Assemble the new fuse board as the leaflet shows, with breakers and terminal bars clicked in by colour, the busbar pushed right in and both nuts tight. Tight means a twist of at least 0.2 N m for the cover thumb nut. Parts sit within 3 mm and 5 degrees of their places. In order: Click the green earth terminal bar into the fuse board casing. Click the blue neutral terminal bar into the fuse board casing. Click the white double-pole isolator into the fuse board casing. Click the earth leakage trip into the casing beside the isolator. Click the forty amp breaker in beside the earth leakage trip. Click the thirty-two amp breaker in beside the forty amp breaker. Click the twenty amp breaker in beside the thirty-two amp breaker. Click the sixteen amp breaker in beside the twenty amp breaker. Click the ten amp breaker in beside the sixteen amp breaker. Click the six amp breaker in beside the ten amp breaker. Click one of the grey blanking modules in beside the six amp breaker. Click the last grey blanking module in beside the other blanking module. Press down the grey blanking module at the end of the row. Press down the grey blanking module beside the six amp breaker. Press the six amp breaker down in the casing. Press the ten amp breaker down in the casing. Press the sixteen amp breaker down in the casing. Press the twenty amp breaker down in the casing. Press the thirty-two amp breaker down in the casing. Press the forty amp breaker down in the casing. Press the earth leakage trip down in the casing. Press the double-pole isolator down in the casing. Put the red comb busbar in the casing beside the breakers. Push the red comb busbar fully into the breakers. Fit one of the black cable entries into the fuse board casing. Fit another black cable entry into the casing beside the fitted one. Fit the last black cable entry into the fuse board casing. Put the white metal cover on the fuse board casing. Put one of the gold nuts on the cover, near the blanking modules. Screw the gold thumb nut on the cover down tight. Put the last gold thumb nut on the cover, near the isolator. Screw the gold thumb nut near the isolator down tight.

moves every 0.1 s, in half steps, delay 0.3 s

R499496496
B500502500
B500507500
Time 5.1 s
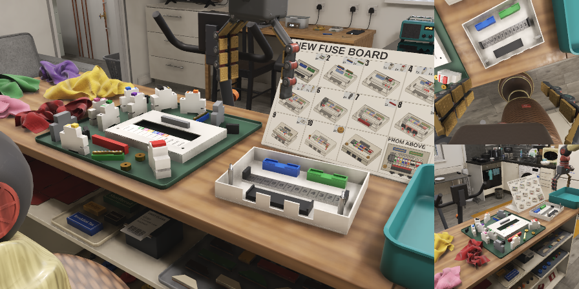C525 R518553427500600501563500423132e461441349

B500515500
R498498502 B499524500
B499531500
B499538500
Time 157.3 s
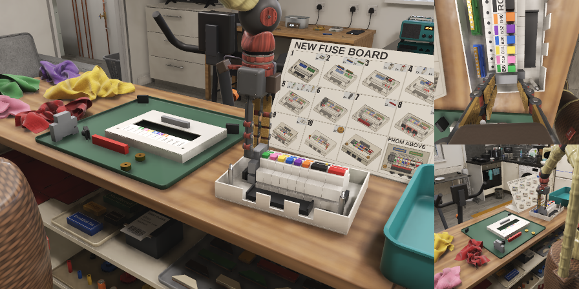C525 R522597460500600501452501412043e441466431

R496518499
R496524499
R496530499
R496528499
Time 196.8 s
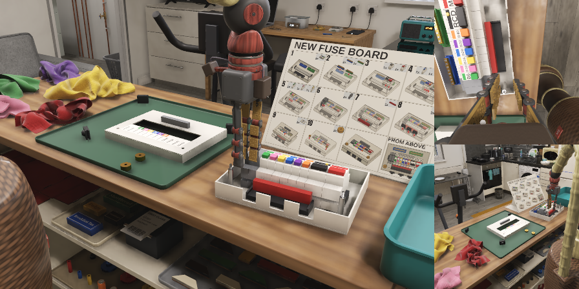C525 R509592446501600500444500417028e430457423

R384506589502516502500
R384506591502516502500
R386506591502516502500
R386506589502516502500
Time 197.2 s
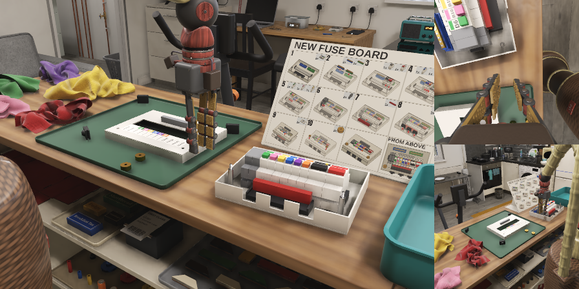C525 R484594466501600500433500426028e418453429

R386506589502516500500
R386506589502516500500
R386506589502518502500
R386506589502518502500
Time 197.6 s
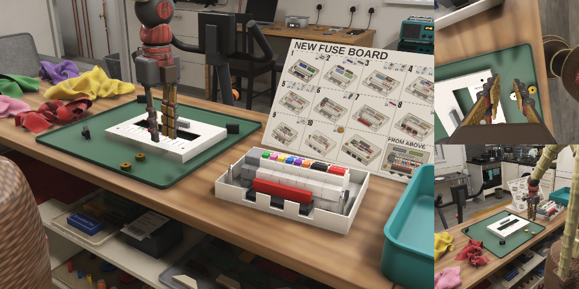C525 R463595483501600499426500433028e407451435

R386506589502516502500
R386506589502516502500
R386506589503516503500
R386506588503516503500
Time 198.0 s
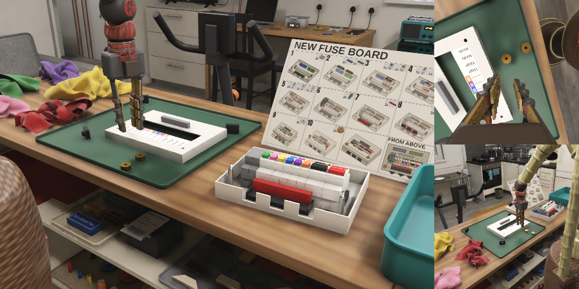C525 R440597501501600499419500442028e399451443

R389506586503516503500
R403504577502516502500
R423504561502512502500
R456500533
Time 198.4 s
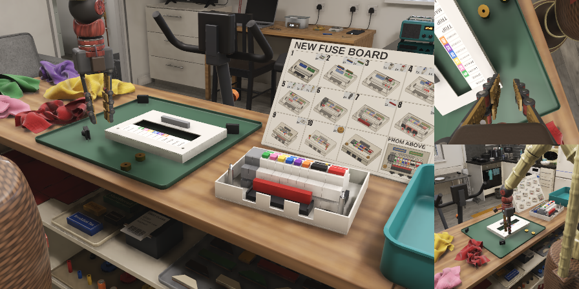C525 R417598519501600499413501451028e391453452

R483498511
hold
hold
hold
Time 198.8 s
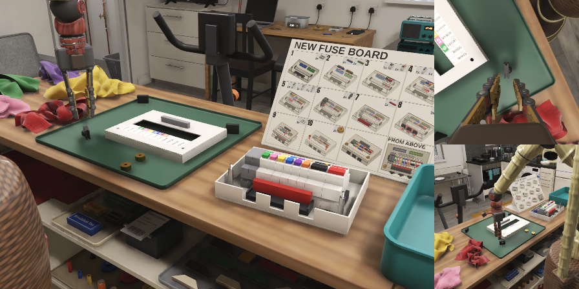C525 R406599528500600499410500456028e387455457

hold
hold
R503498497
hold
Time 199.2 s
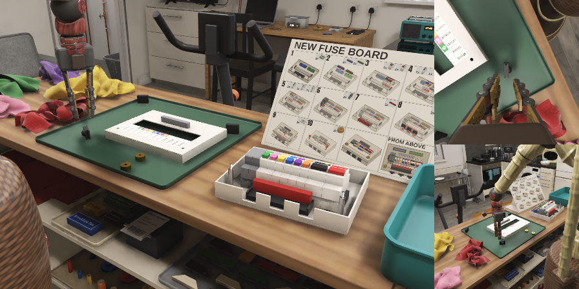C525 R406599527500600500410500456028e388455457

hold
hold
R498520498500502500500
R499542496
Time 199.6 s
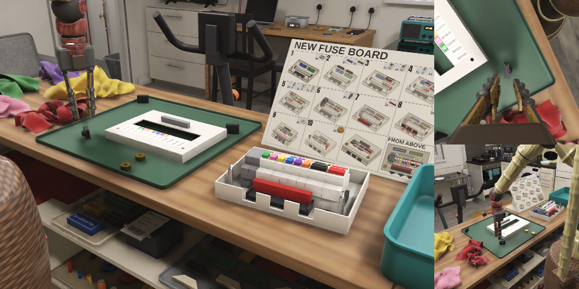C525 R407599527500600500410500456028e388455457

R499550494500502500500
R500536498502500498472
R500516498502500498500
R499504496
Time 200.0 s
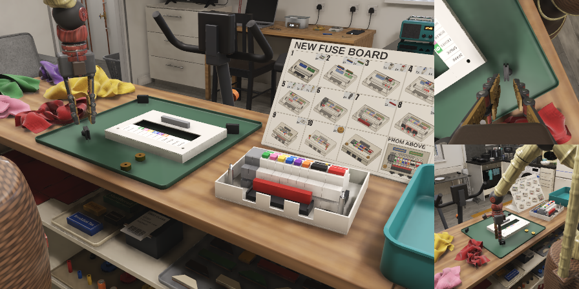C525 R407607527500600500410499457028e389458461

hold
hold
hold
hold
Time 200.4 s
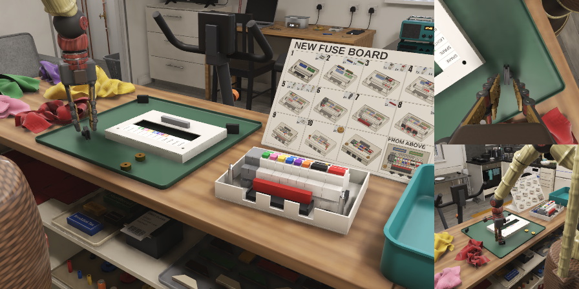C525 R407609527500600500410500457023e389459462

hold
hold
hold
R501490496
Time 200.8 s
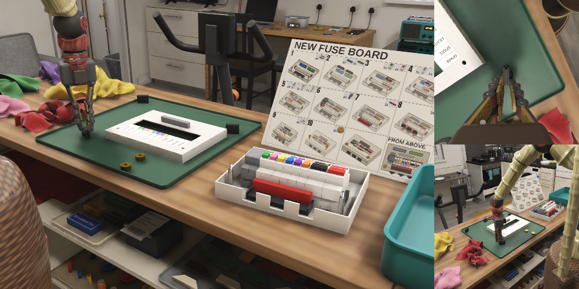C525 R407609527500600500410500457011e389459462

R508464490
R523436479500498500500
R555428455500492502500
R583438430500488502500
